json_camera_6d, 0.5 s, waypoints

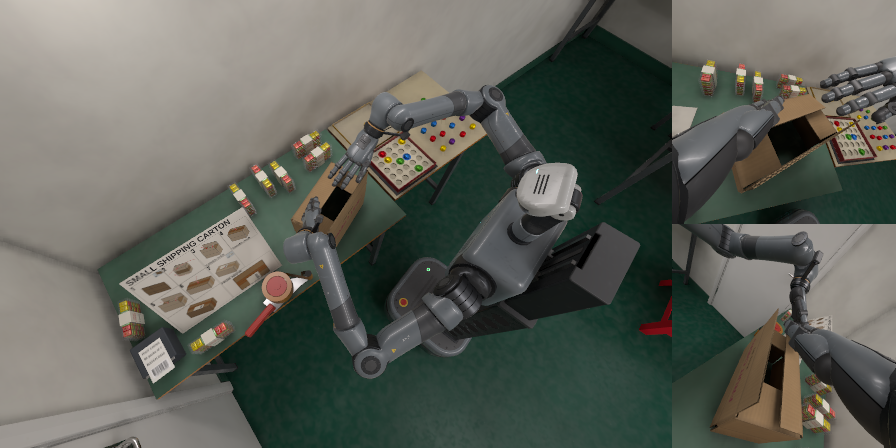R 74 -179 1046, -8 44 90, -68 63 -37, 28, tips 57 103 74, 33 143 96, 6 153 101, -22 144 97. L -11 -19 1017, 74 -8 66, 60 52 -61, 28, tips 57 -103 74, 33 -142 97, 6 -153 102, -22 -146 92. Base. Camera 1968, -2 -40 -92
{"right": {"position": [0.074, -0.179, 1.046], "rotation": [0.727, 0.642, -0.245, -0.681, 0.630, -0.372], "gripper": 0.028, "thumb": [0.057, 0.103, 0.074], "index": [0.033, 0.143, 0.096], "middle": [0.006, 0.153, 0.101], "ring": [-0.022, 0.144, 0.097]}, "left": {"position": [-0.011, -0.019, 1.017], "rotation": [0.295, -0.849, -0.439, 0.598, 0.522, -0.608], "gripper": 0.028, "thumb": [0.057, -0.103, 0.074], "index": [0.033, -0.142, 0.097], "middle": [0.006, -0.153, 0.102], "ring": [-0.022, -0.146, 0.092]}, "base": [0.000, 0.000, 0.000]}

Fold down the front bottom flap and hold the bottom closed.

{"right": {"position": [0.091, -0.151, 1.056], "rotation": [0.470, 0.828, -0.305, -0.852, 0.337, -0.400], "gripper": 0.029, "thumb": [0.057, 0.103, 0.074], "index": [0.033, 0.142, 0.097], "middle": [0.006, 0.153, 0.101], "ring": [-0.022, 0.144, 0.097]}, "left": {"position": [-0.012, -0.017, 1.020], "rotation": [0.275, -0.859, -0.431, 0.593, 0.505, -0.628], "gripper": 0.028, "thumb": [0.057, -0.103, 0.074], "index": [0.033, -0.142, 0.097], "middle": [0.006, -0.153, 0.101], "ring": [-0.022, -0.144, 0.096]}, "base": [0.000, 0.000, 0.001]}
